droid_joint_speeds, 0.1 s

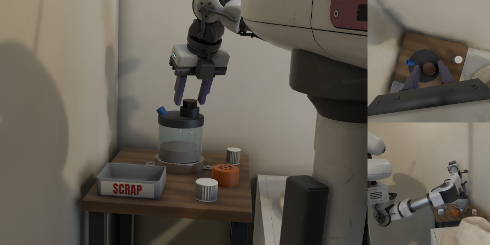R joints 46 108 -71 90 -89 90 45, 839 26 1006, 43 2 -90, 4 -100 -1, 45. Torso joints 485. Base. Camera -268 428 1221, 92 -32 -22, -32 -95 4

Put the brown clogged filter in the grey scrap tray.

[0.01, -0.01, 0.01, 0.01, 0.00, -0.01, -0.04, 0.61, 0.000, 0.000, 0.000, 0.00]
